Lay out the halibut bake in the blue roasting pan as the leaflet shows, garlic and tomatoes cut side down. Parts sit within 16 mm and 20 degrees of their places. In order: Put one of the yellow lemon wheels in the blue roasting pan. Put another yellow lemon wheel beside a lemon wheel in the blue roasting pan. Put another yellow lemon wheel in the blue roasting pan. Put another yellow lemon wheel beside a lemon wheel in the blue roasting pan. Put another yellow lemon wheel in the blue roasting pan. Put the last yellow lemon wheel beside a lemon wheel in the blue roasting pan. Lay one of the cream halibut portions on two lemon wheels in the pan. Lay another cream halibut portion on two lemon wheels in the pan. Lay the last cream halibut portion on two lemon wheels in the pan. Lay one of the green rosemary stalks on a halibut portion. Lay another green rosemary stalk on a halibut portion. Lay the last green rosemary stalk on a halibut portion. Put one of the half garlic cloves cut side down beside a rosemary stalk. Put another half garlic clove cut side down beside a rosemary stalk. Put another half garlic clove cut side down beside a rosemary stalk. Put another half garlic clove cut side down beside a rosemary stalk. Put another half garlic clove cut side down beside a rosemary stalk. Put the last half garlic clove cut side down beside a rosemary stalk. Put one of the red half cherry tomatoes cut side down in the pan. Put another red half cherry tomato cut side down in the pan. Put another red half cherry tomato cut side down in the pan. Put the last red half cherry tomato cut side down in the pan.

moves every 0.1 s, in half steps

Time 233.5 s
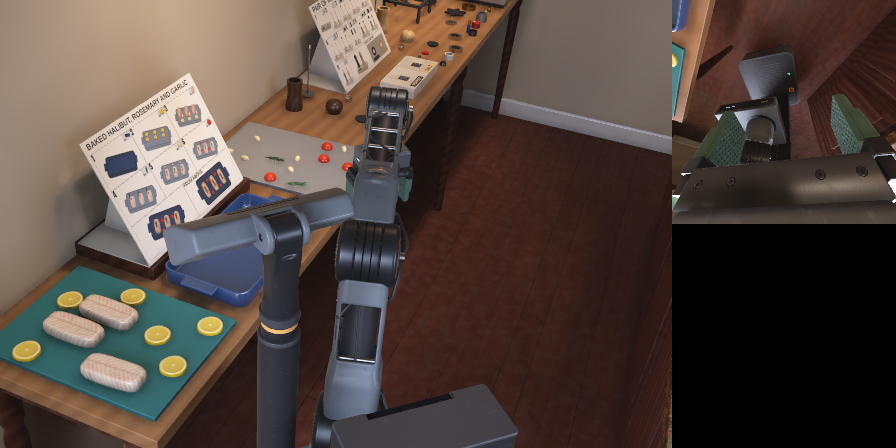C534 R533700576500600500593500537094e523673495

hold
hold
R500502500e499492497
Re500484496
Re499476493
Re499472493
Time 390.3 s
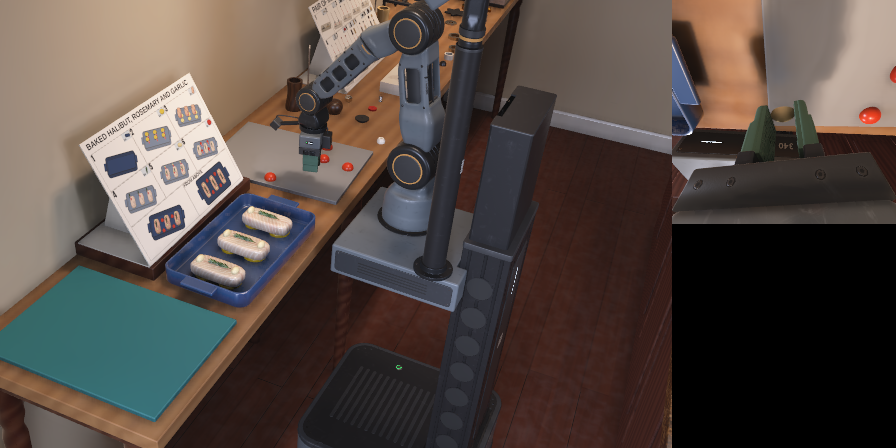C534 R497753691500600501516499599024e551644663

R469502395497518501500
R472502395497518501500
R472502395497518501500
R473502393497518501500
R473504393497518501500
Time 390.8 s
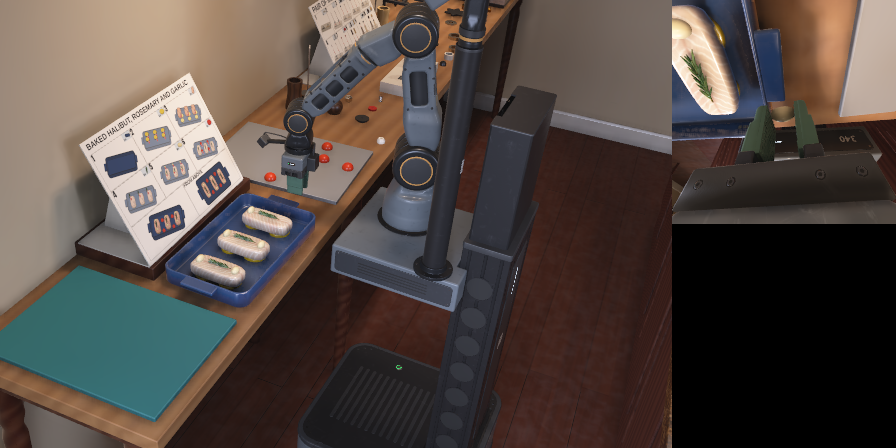C534 R490753664500600500532500595024e551644658

R474510394500518500500
R476518399500516500500
R482532424497510501500
R489540454
R495536479
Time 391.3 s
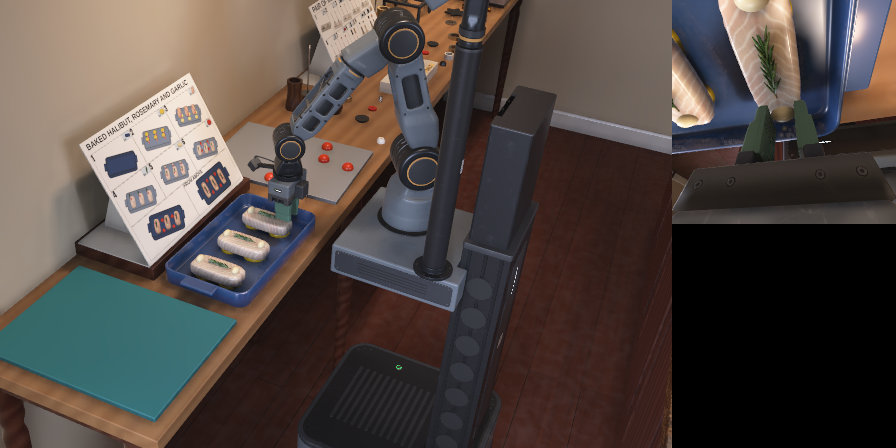C534 R485760645500600500541500591024e541646654

R497526492500500500511
R498514499
hold
hold
hold
hold
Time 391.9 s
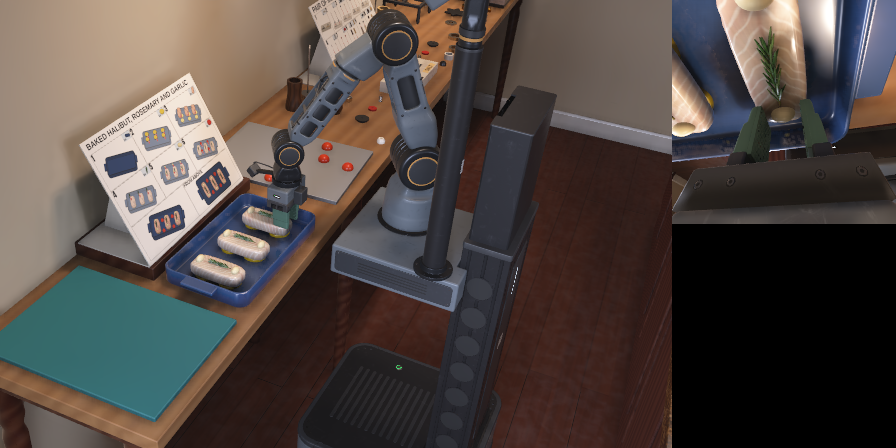C534 R485762644500600500541500591035e538647653

R498474508
R497452521500500500514
R487452554
R478470585
R474486603
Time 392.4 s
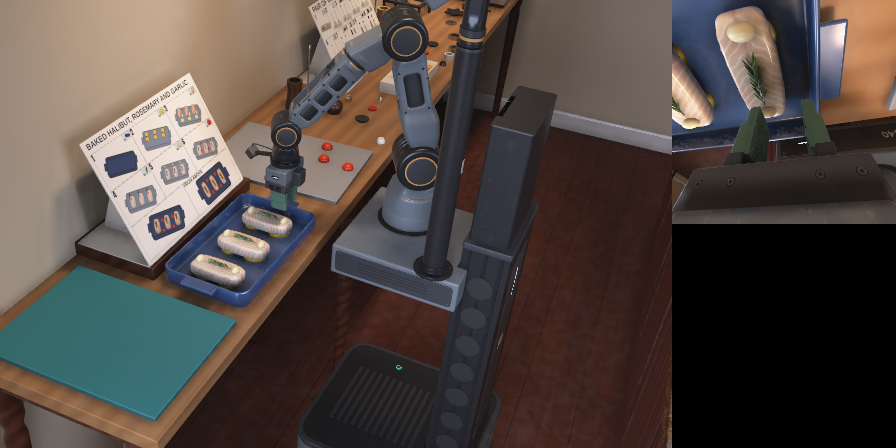C534 R482754654500600500541500591043e544646657

R474492607
R474498607
R474500607
R473504609
R473504609
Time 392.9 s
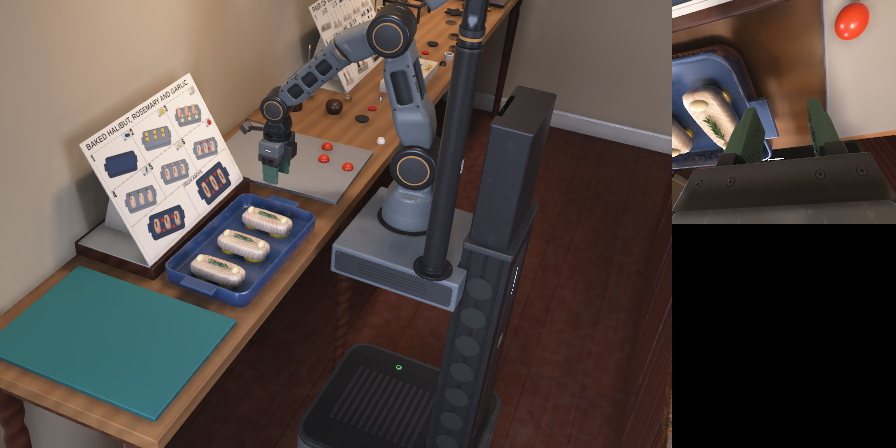C534 R476753682500600500541500591049e538647664

R473510609
R476518602
R483534574
R490544542
R495534515
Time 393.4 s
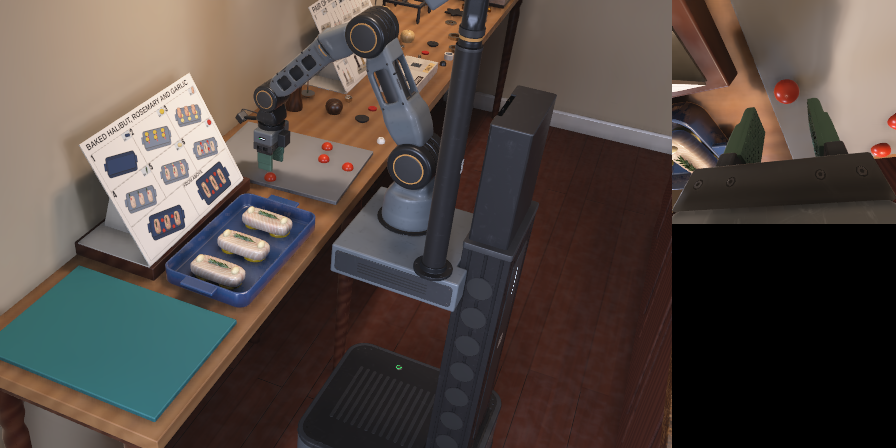C534 R471759704500600500541500591049e528653674

hold
hold
R500500500
R499504502
R501522503
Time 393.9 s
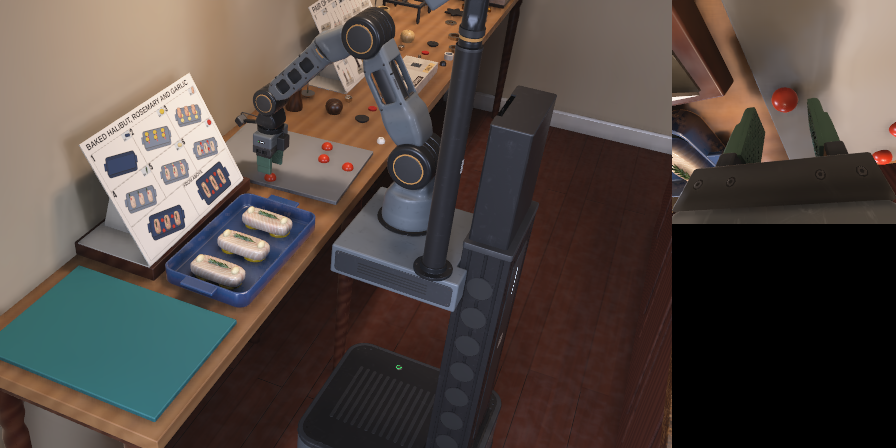C534 R471761705500600500541500591049e526654675

R501540503
R501542503
R499532502
R500516500
hold
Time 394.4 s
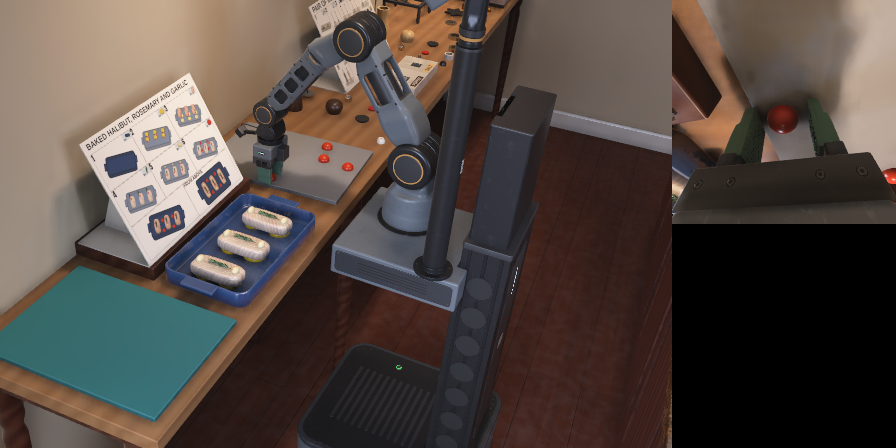C534 R471769705500600500541500591049e522657678

hold
R500500500500500500476
hold
hold
hold
hold
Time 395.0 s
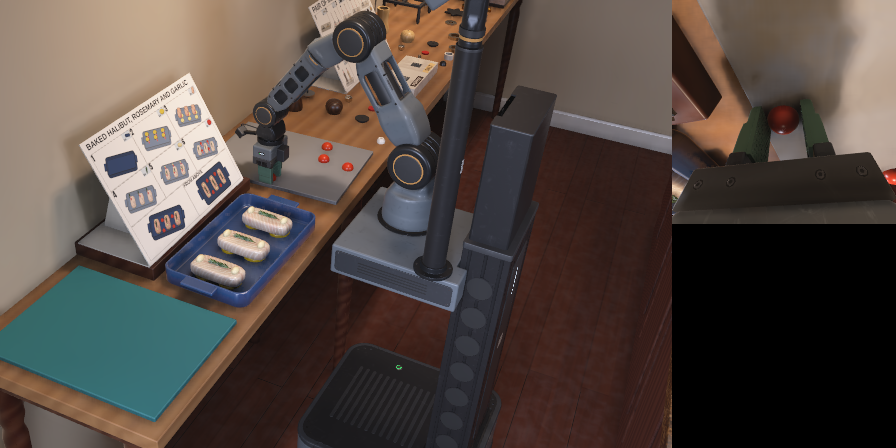C534 R471769705500600500541500591032e522657678

hold
hold
hold
hold
R500500500500500500494
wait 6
R500468500
R498438495500498500500
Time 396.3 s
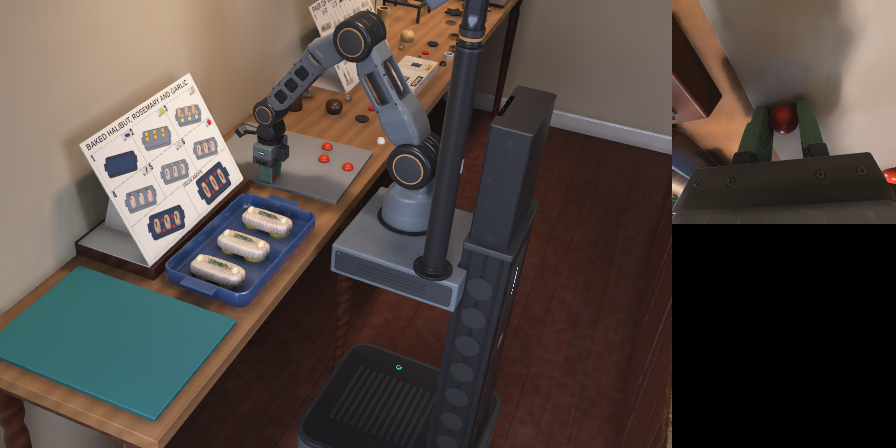C534 R471767705500600500541500591029e523656677

R490426466500480500500
R482436433498460499500
R473456406498450499500
R471476392500448500500
R469492387500446500500
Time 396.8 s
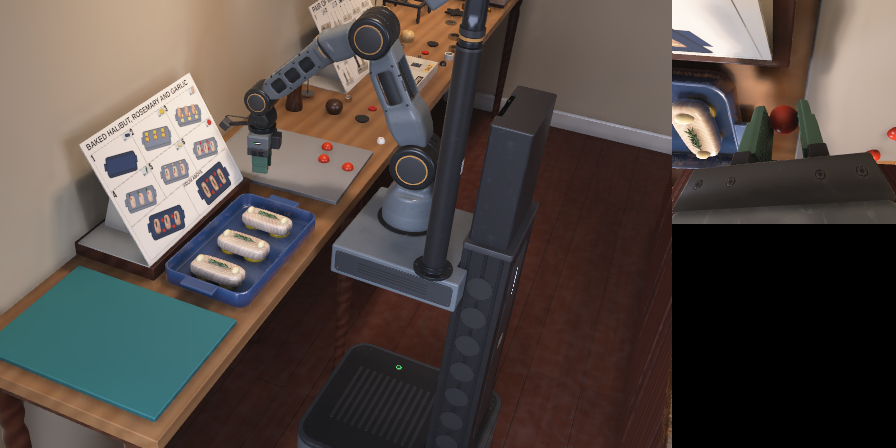C534 R466753687500600501509499600029e529651667

R469498387498446499500
R468500388498446499500
R468502388497446501500
R469502387499446502500
R469502387500446500500
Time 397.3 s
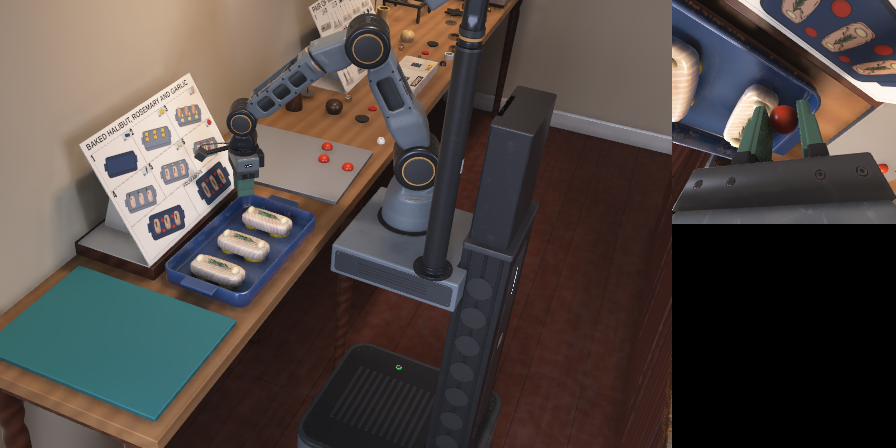C534 R457753658500600501461500592029e525652657

R466502387498446499500
R466502387498446499500
R468506388497446501500
R468514388499446502500
R471534396500446500500
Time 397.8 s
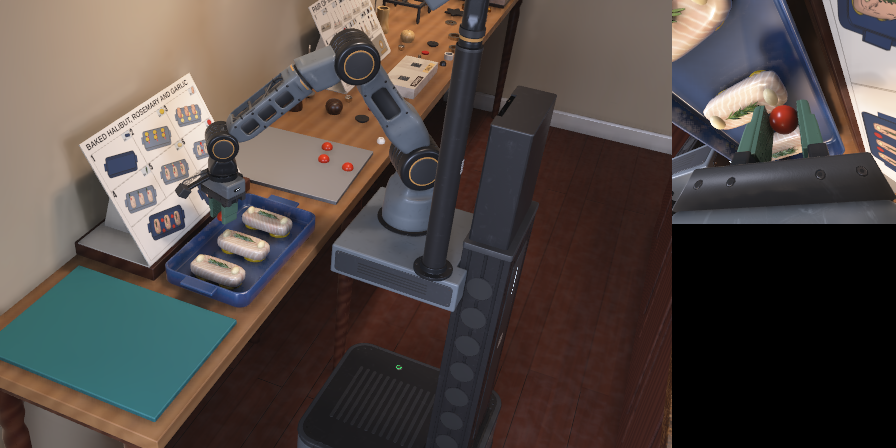C534 R448754629500600500423500563029e517658646

R474554409500450500500
R484568443497466501500
R492570476497482501500
R499556497
R499536502500500500513
